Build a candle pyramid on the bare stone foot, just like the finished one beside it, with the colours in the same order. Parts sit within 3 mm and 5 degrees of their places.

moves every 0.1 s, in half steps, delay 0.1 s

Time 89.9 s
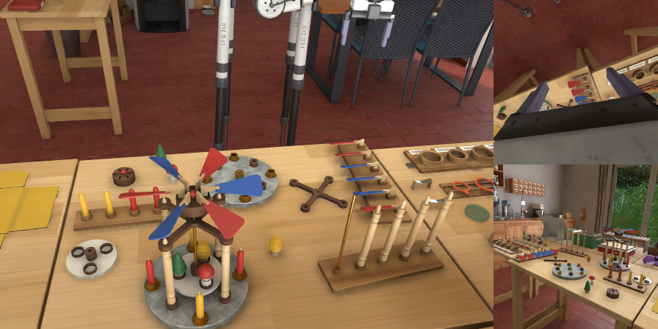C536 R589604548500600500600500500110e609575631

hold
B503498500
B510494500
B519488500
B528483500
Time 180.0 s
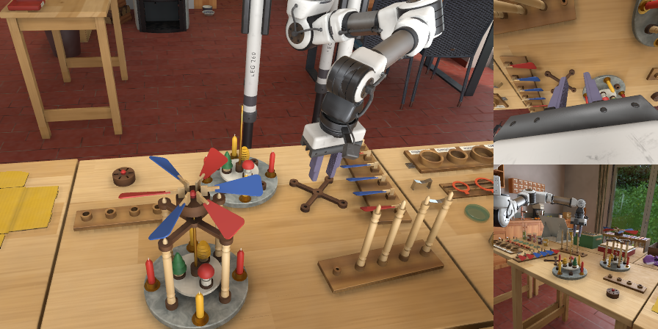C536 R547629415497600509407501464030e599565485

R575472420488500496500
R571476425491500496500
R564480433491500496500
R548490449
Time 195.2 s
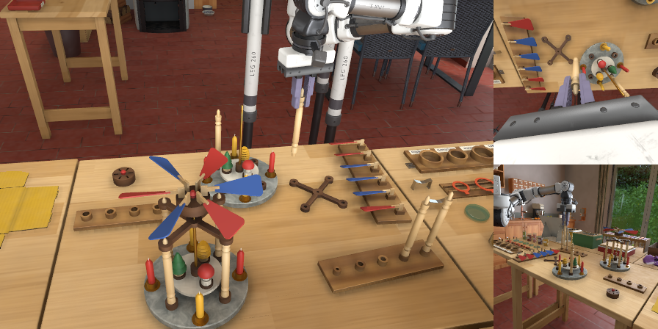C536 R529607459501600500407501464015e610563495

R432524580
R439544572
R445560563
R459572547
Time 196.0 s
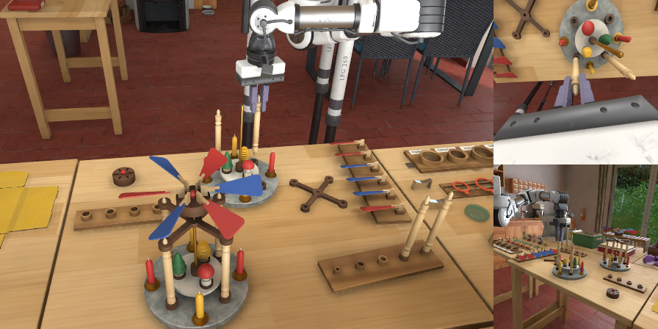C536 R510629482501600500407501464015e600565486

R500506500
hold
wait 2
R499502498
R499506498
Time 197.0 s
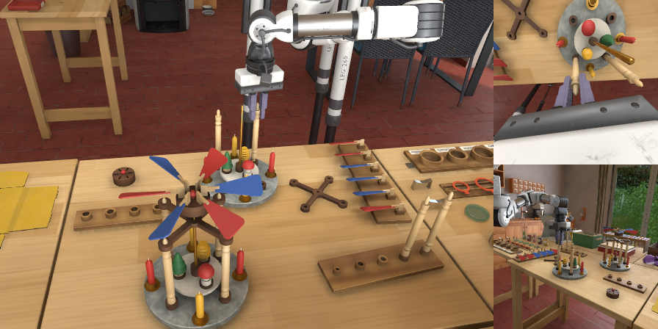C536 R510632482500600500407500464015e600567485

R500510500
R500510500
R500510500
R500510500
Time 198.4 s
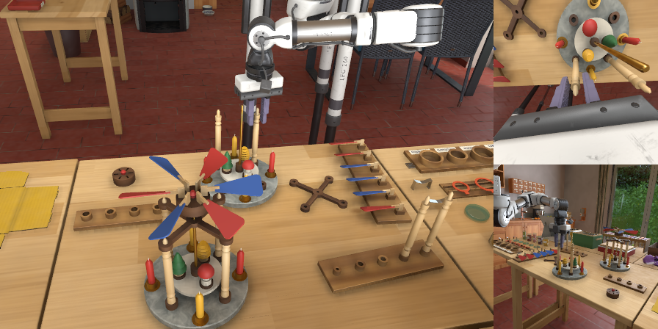C536 R510635482500600500407500463026e600568484

R500472500
R500464500
R500462500
R500462500
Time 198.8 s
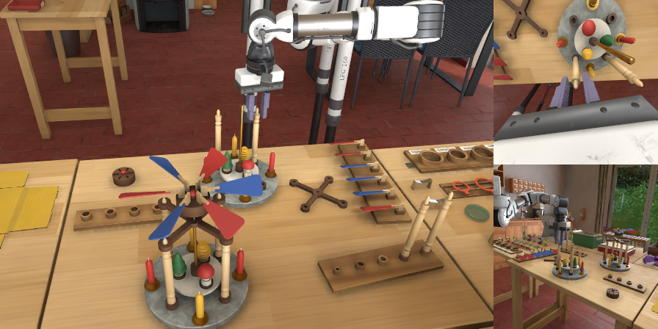C536 R510629482500600500407500463026e600565486

R503464498
R520472483500502500500
R536482463500504500504
R557492445500506500500
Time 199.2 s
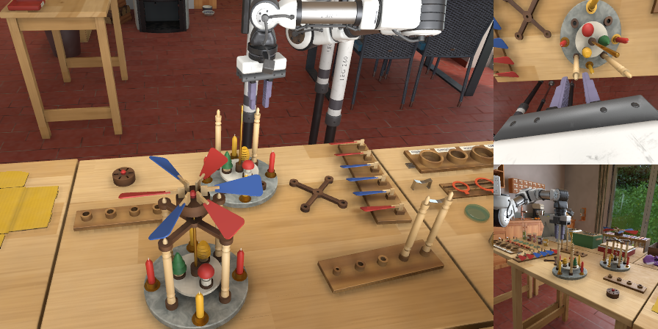C536 R513622479500600500407500464026e604564489

R571494432500508500500
R578496425500510500500
R580498424500510500500e540534529
R580500424500510500500
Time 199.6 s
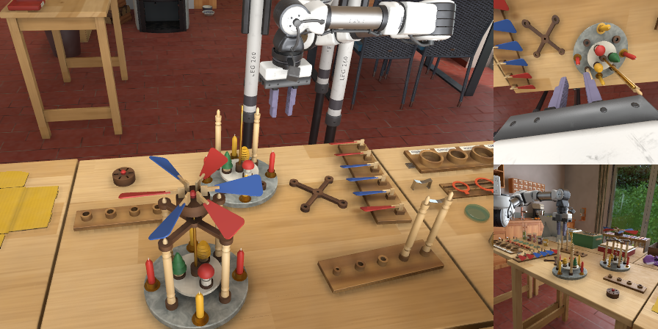C536 R528621464500600500404500471030e614571496

R580500424499512498500
R580500424499514498500
R580498424499514498500
R579498422500514500500
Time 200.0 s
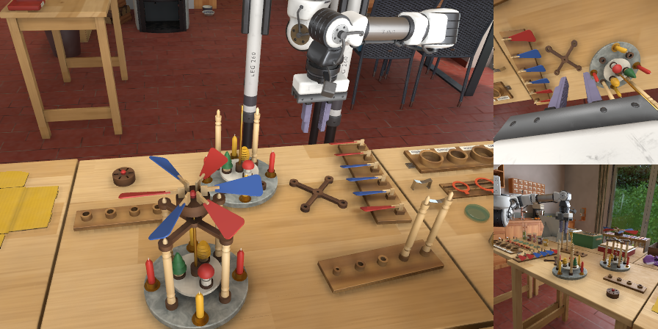C536 R545621447500600501402500480030e618575500

R579500422500514500500
R577500423499514498500
R577498423499512498500
R577498423499512498500
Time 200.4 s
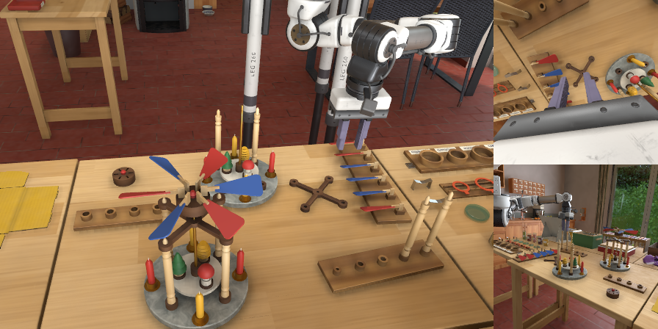C536 R563621431500600501401500490030e618577500

R579500422497512499500
R579500422497512499500
R577500423497510499500
R571502429500508500500
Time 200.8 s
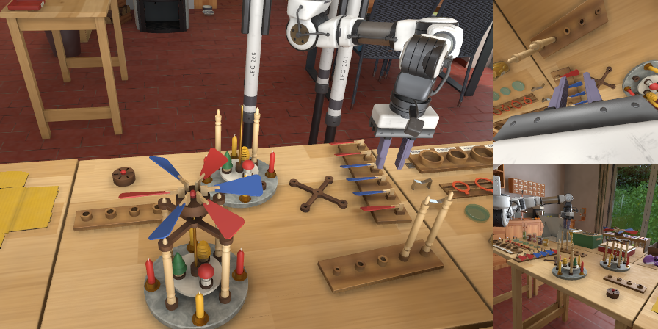C536 R580621414500600501400500498030e615578495

R560504438499506498500
R541510456497504499500
R523512473
R509508487
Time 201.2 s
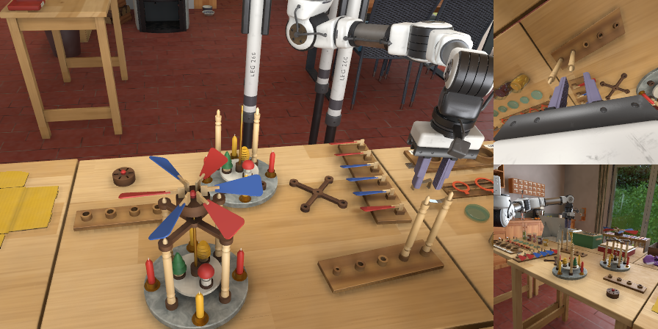C536 R592623403500600501400500502030e611580490

R500504496
hold
hold
R499516498
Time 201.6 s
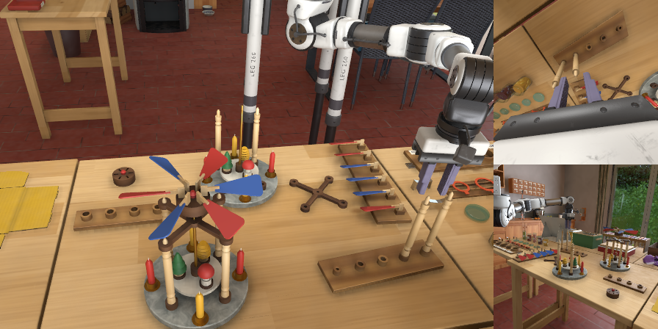C536 R592624402500600500400500502030e610580490

R499532498
R500540500
R500540500
R500536500
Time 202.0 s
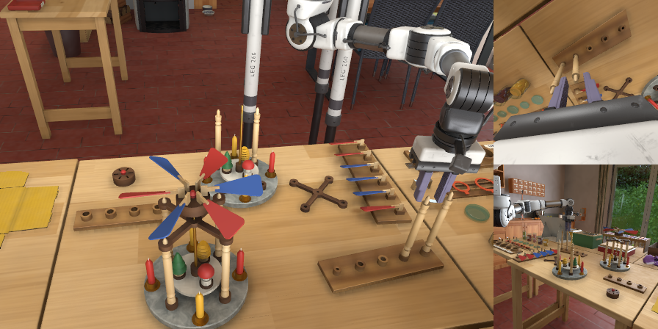C536 R592631402500600500400500502030e611584490

R500532500
R500522500
R500512500500500500480
R500506500
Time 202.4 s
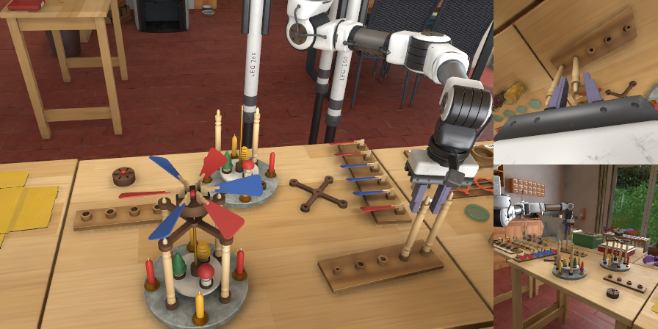C536 R592637402500600500400500502030e612586490

R500504500
hold
R500502500
hold
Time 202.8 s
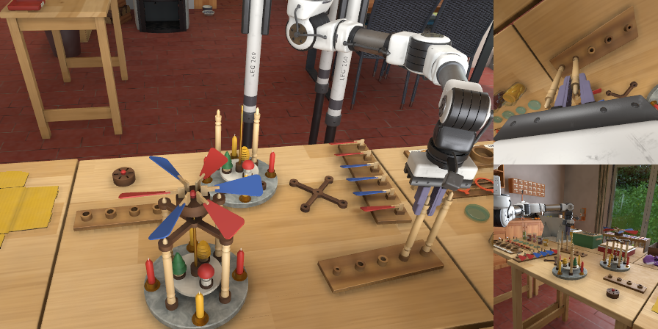C536 R592637402500600500400500502015e612586490

hold
R500502500500500500494
R500502500500500500504
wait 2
R500484500
R498468501
R482462509
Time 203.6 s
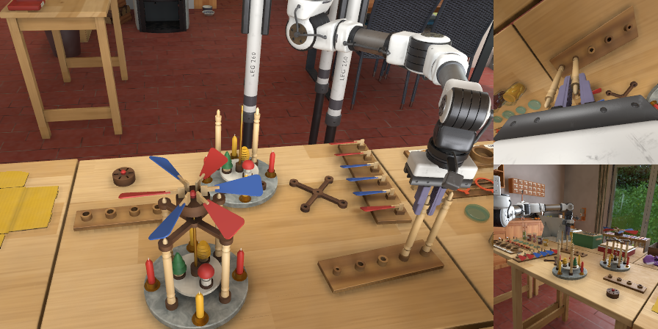C536 R592635402500600500400500502014e612585490

R461468517
R440472528
R422472537e504490507
R411472542e501494502
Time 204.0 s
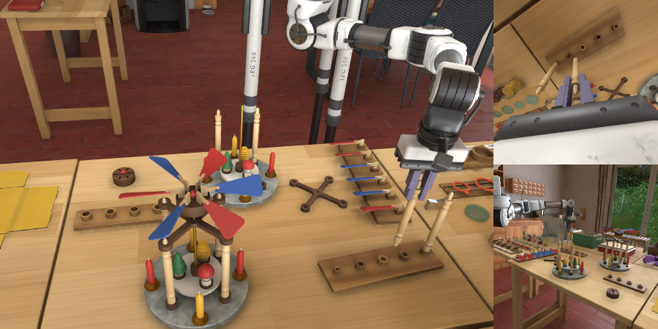C536 R582628406500600500400500502014e613581492

R407474544
R407476547
R408476546
R407476544
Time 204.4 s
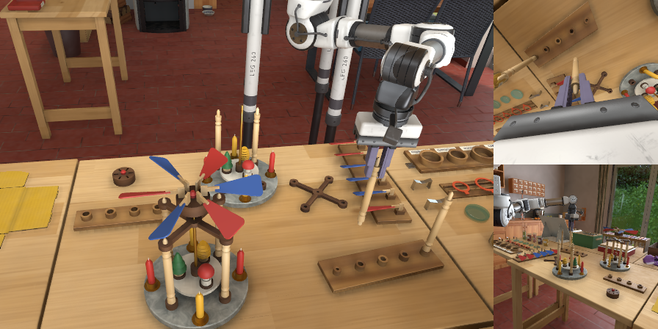C536 R562622416500600500400500502014e611579491

R407476544
R407476544
R408476546
R408476546
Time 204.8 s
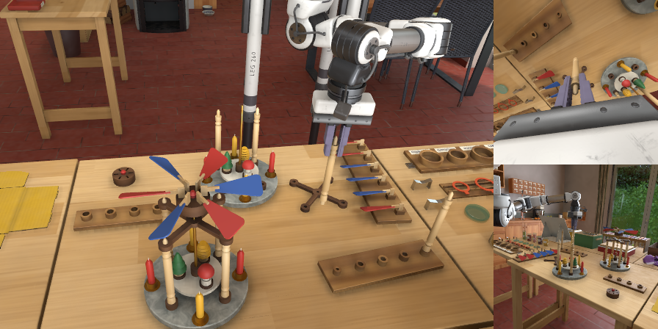C536 R542617426500600500400500502014e606574487

R407478544
R407480544
R407480547
R407482547
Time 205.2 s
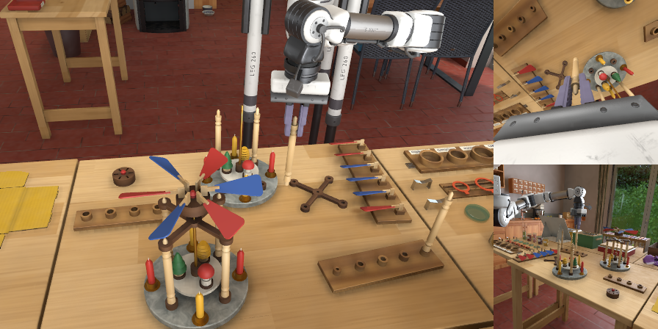C536 R522612436500600500400500502014e597569482

R406488545e446488470
R409496543e443494470
R413506543
R425530538
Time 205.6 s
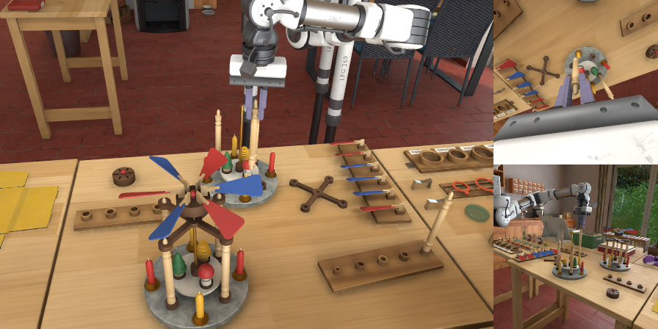C536 R502610446500600500400500502014e585567475

R440554528
R461570517
R480576510
R490562504
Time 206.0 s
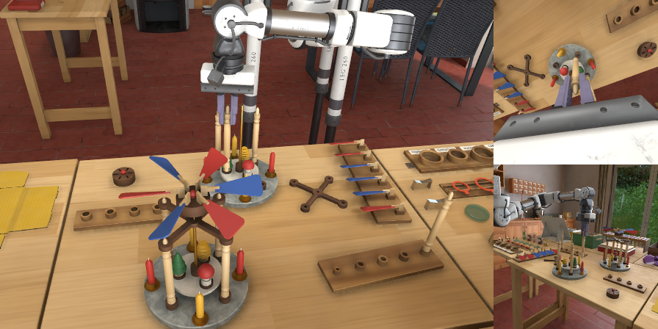C536 R491623452500600500400500502014e579571471

R497540502
R500520500
hold
hold
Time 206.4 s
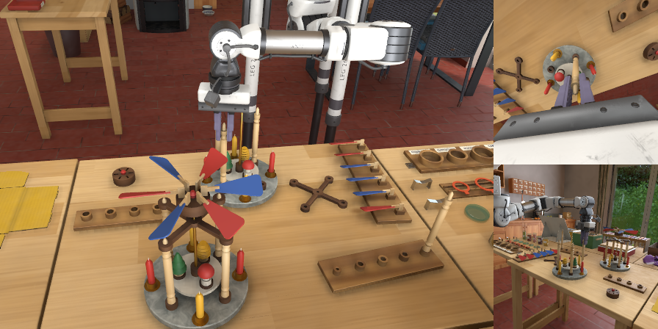C536 R490630452500600500400500502014e579574470

hold
R500500500
R500504500
R500508500
R500510500
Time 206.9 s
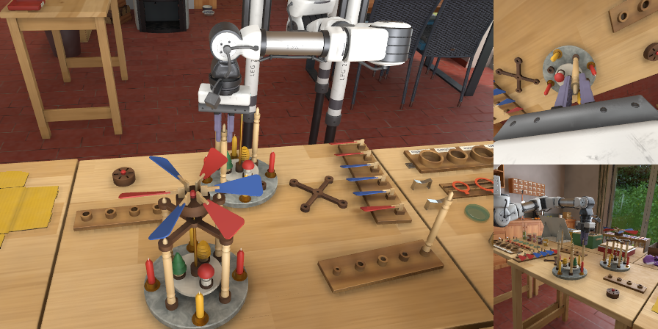C536 R490631452500600500400500502014e579574470

R500510500
R500510500
R500510500
R500510500
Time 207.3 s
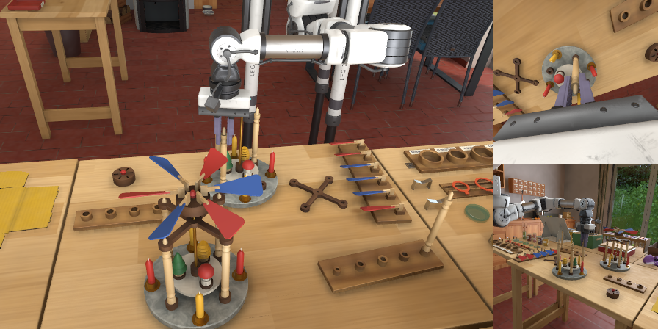C536 R490633452500600500400500502014e579575470

R500510500
R500510500
R500508500
hold
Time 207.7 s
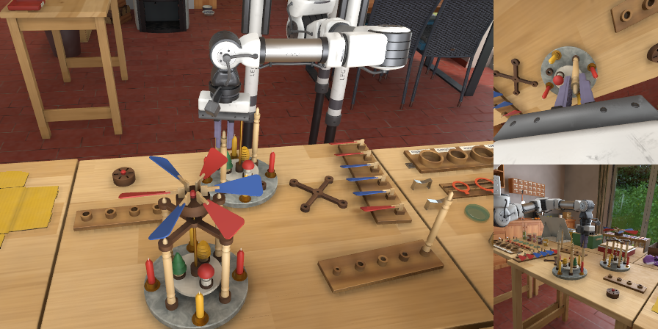C536 R490635452500600500400500502014e579576470

hold
R500500500501500502511
hold
hold
hold
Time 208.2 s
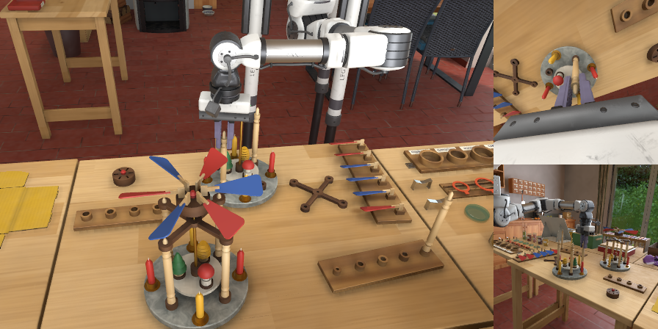C536 R490635452500600500400500502014e579576470

hold
R500502500
R500498500
R500486500
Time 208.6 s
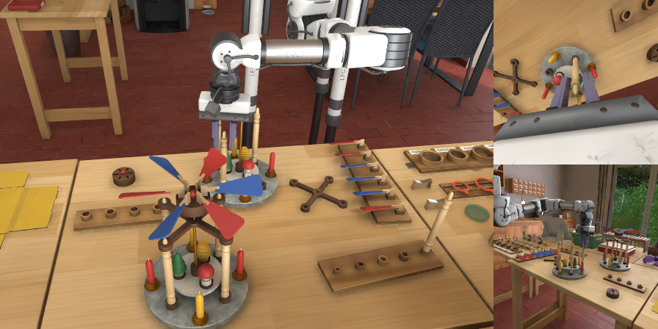C536 R490636452499600500400499502025e579577470

R500472500
R500466500
R502464499
R500462500
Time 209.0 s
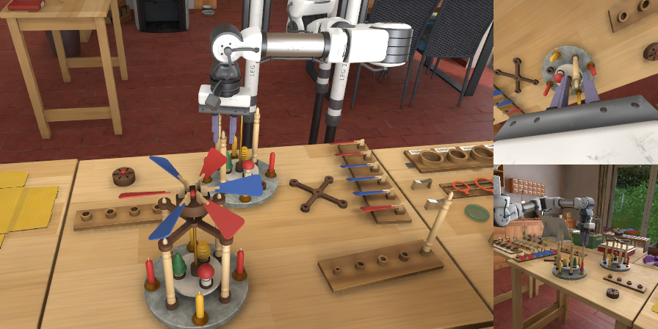C536 R490630452499600500400499502025e579573471

R503462498
R521466492e514492508
R541470483499502498504e532500513
R568480473e550500523
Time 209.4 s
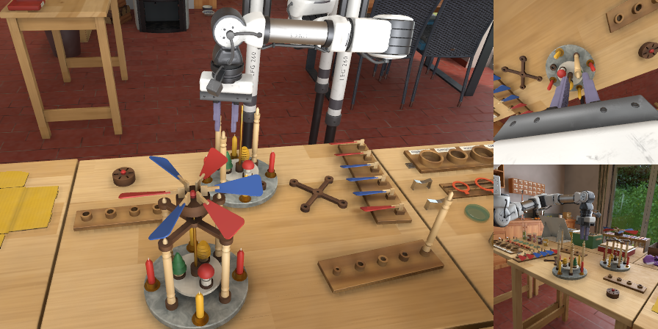C536 R493622451499600500400499502025e582571473

R589488465500502500500
R600494460500502500500
R602498459500504500500
R602500459
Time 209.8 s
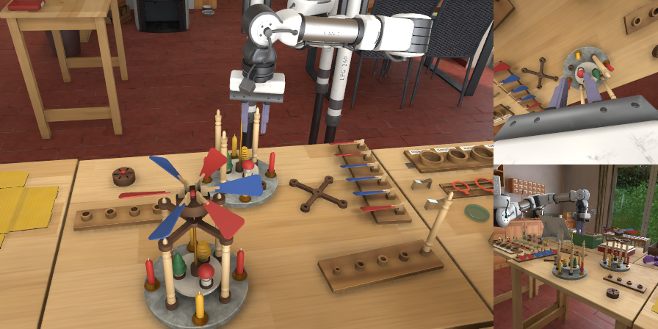C536 R512619443499600500400499504029e597572480

R602502459500504500500
R600502460
R600502460501504497500
R601502458501504497500
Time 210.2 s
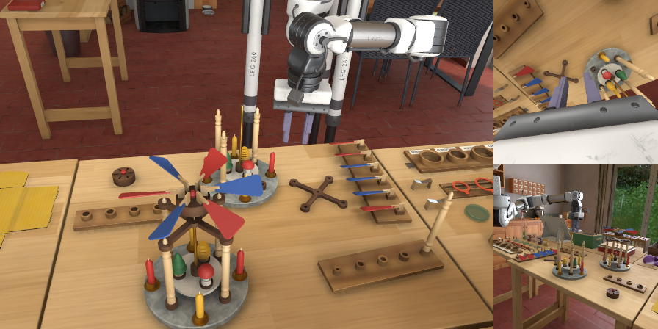C536 R534619434499600500400499507029e608575488

R601502458499504498500
R600502460
R600502460500504500500
R600502460e518512517
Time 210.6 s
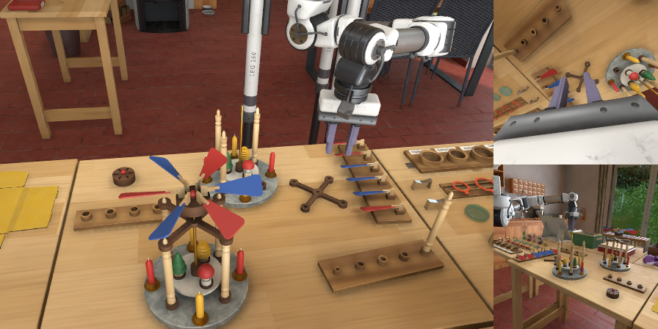C536 R556620425500600500400500510029e614577495

R600502460499504498500e515514512
R602502459499504498500
R600500460
R600502460500502500500
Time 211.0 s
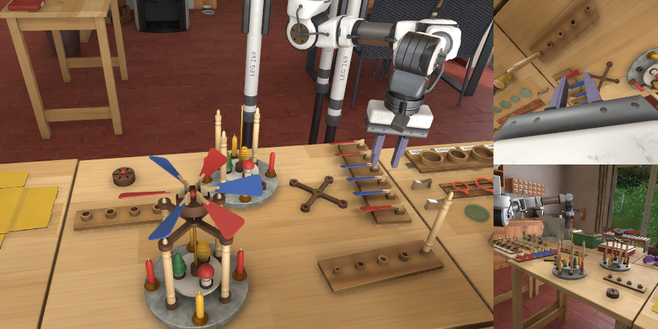C536 R579620416500600501401500513029e617579497

R599504459499504498500
R593506463
R579508467
R553512479
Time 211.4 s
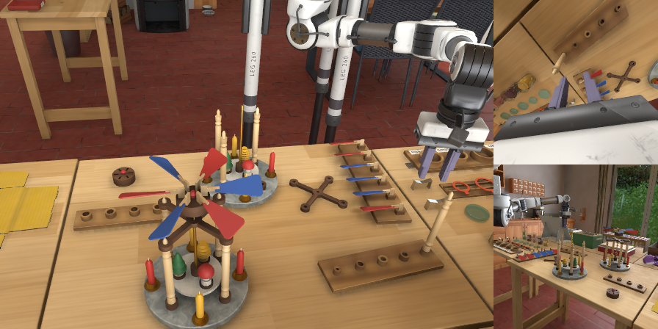C536 R600621408500600501401500515029e616579495

R529516486
R513510494
R503502498500500500500
hold
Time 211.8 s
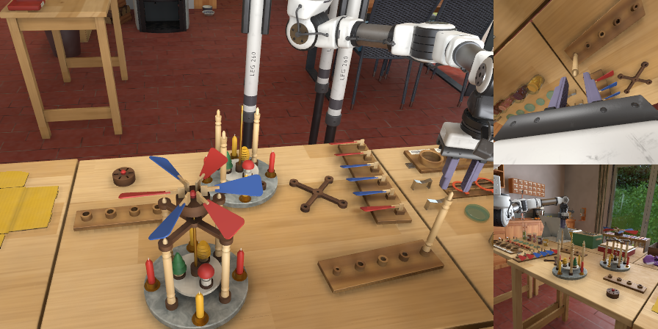C536 R605624406500600500401500515029e615580494

hold
hold
hold
R500516500
R500532500
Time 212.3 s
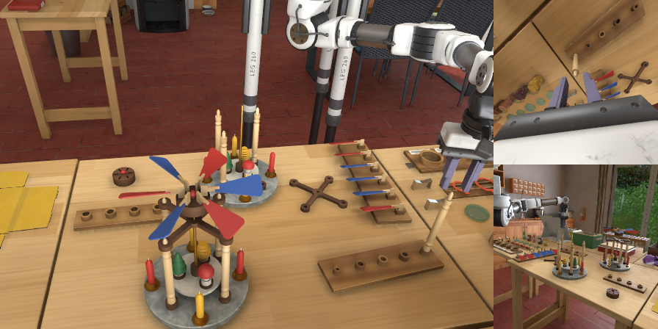C536 R605624406500600500401500515029e615581494

R501542497
R502542499
R500538500
R500530500
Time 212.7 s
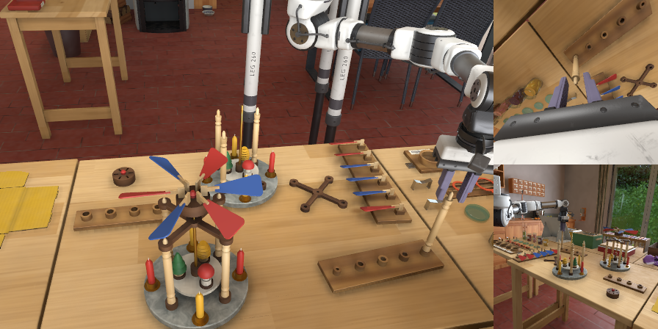C536 R605633405500600501401500515029e616585495

R500522500
R500514500500500500480
R500506500
R500504500
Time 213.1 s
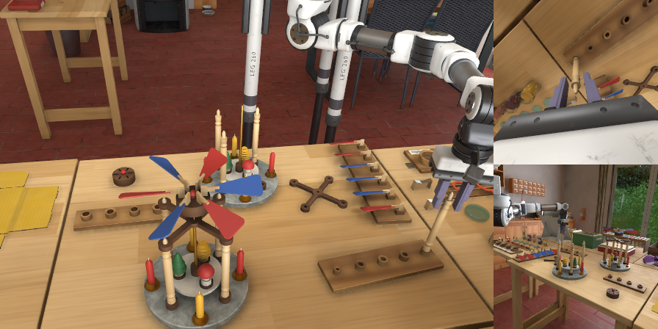C536 R605637405500600501401500515029e617587495

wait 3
R500502500500500500494
R500502500500500500504
hold
hold
R500484500
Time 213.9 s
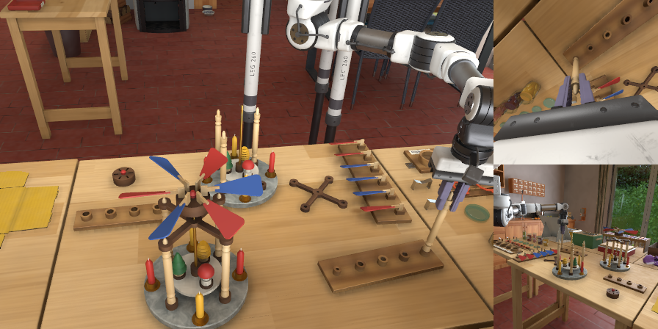C536 R605637406500600500401500515015e617587495

R497466502
R479466511
R457478522
R434488537
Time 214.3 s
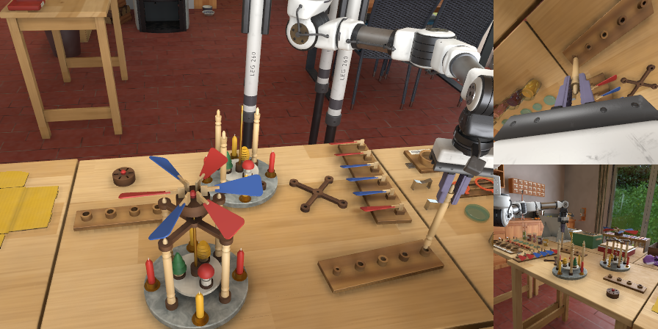C536 R602632407500600500401500515015e617584496

R415492549
R405494555
R402494555
R402496555e502502503
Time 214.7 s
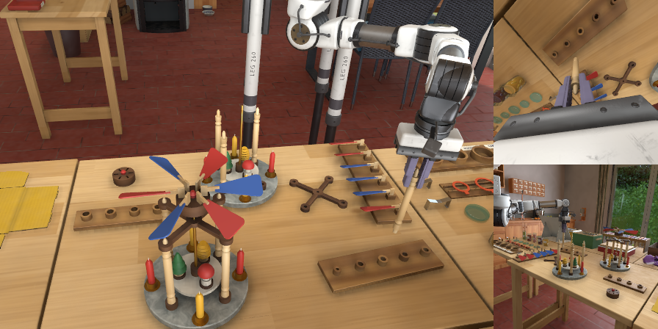C536 R584630418501600500401501515015e620583500

R402498555e497504495
R402500555e495504492
R402498555
R402498555
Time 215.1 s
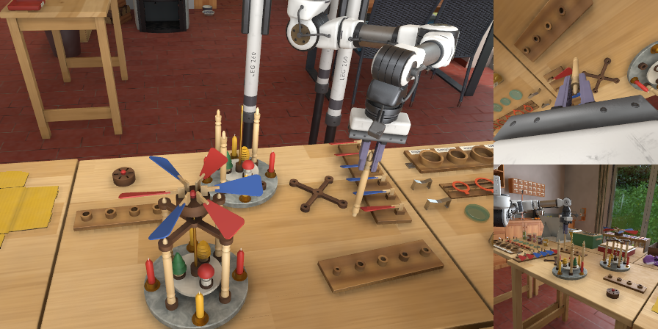C536 R563629430501600500401501515015e619583499

R403496556
R403496556
R402498555
R404498554
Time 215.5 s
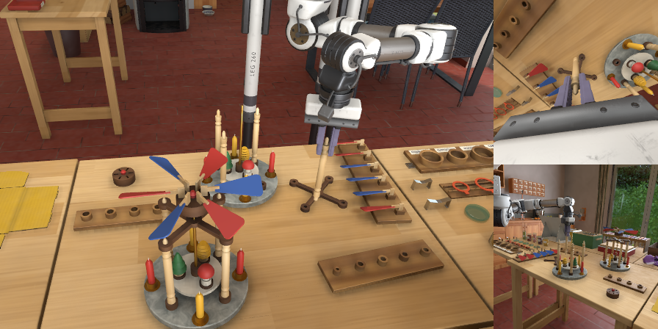C536 R542628442500600500401500515015e614580493

R404500554
R409502550
R420504546
R445508532e469504473
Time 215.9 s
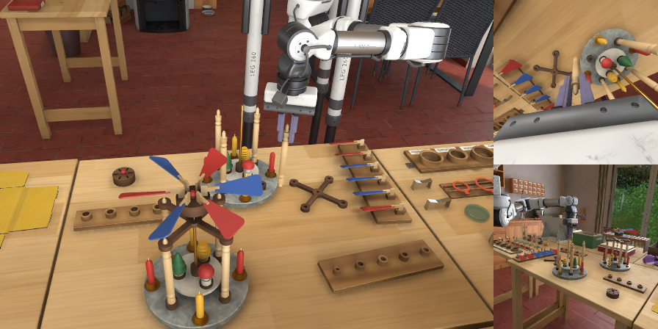C536 R521628453501600500401501515015e605577485

R467512519
R484510508
hold
hold
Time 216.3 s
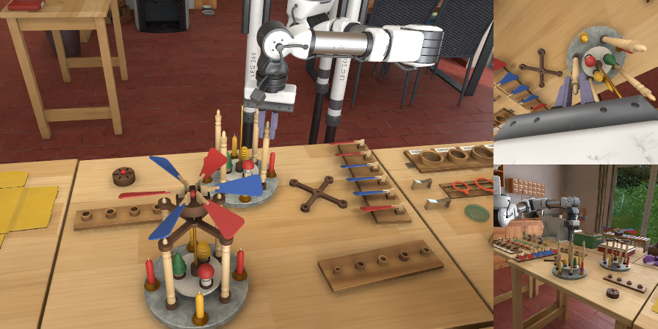C536 R515630457500600500401500515015e602579482

hold
hold
R499504498
R499506498
R500508500
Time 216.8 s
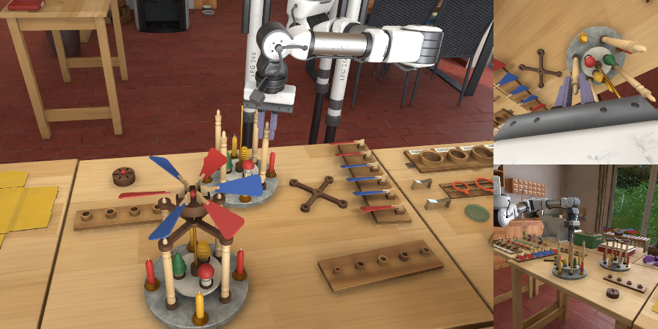C536 R515631457500600500401500515015e602579482

R500510500
R500510500
R500510500
R500510500
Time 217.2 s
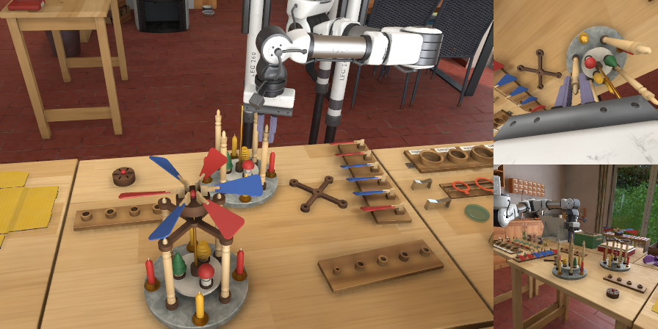C536 R515633457500600500401500515015e602580482

R500510500
R500510500
R500508500
hold
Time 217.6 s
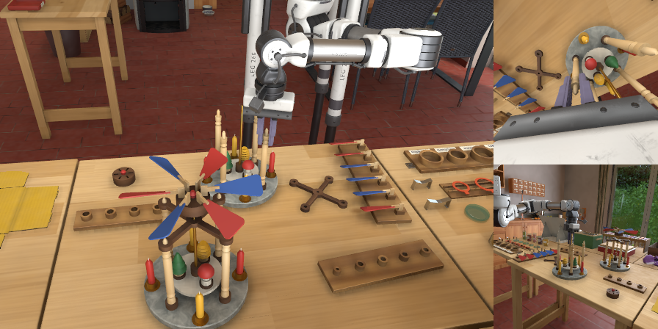C536 R515635457500600500401500515015e602581482

hold
R500502500500500500511
hold
hold
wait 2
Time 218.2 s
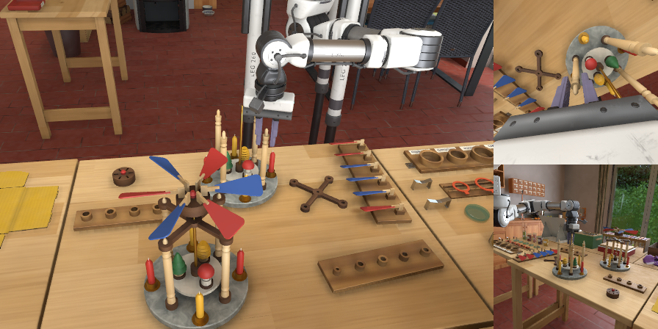C536 R515635457500600500401500515026e602581482

hold
R499488498
R499466498
R500450500
